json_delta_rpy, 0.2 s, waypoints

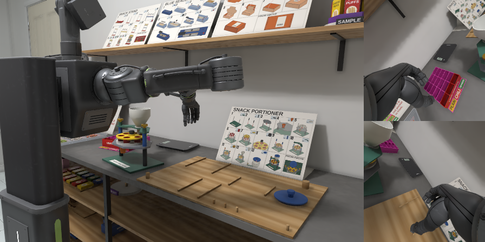R 436 -227 230, 0 0 -100, 96 26 0, 59, tips 13 2 105, 18 73 105, 4 73 105, -11 74 102, -23 76 91. L 503 365 331, 0 0 -100, -92 39 0, 32, tips 12 -17 105, 20 -62 106, 5 -61 105, -8 -34 55, -18 -33 50. Base. Camera -536 -783 420, 85 51 -16, 52 -86 1

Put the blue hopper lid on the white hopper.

{"right": {"position": {"x": -7.0, "y": -64.0, "z": -22.5}, "rotation": {"roll": -0.4, "pitch": 0.1, "yaw": -1.6}, "grip": 0.72, "thumb": {"thumb_x": -0.1, "thumb_y": 1.2, "thumb_z": 0.0}, "index": {"index_x": 0.5, "index_y": 0.3, "index_z": 0.0}, "middle": {"middle_x": -0.5, "middle_y": 0.4, "middle_z": 0.0}, "ring": {"ring_x": 0.0, "ring_y": 0.4, "ring_z": 0.0}, "little": {"little_x": 0.0, "little_y": 0.1, "little_z": 0.0}}, "left": {"position": {"x": 0.0, "y": 0.1, "z": 0.0}, "rotation": {"roll": 0.1, "pitch": 0.0, "yaw": 0.0}, "thumb": {"thumb_x": 0.1, "thumb_y": 0.0, "thumb_z": 0.0}, "middle": {"middle_x": 0.0, "middle_y": 0.3, "middle_z": -0.1}, "ring": {"ring_x": -0.1, "ring_y": 0.0, "ring_z": -0.1}, "little": {"little_x": 0.2, "little_y": -0.1, "little_z": -0.4}}, "base": {"forward": 0.0, "left": 0.1, "turn_left": 0.0}}
